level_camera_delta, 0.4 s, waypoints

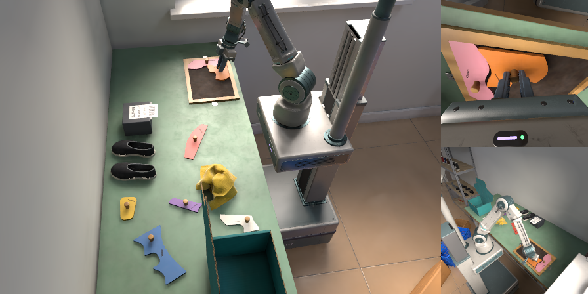R 13 1098 1412, -29 95 -12, 38 0 -92, 17. Base. Camera 1936, 1 77 64, 100 -1 0

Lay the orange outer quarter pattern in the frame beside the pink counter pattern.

R502506504500500500483 B500500500
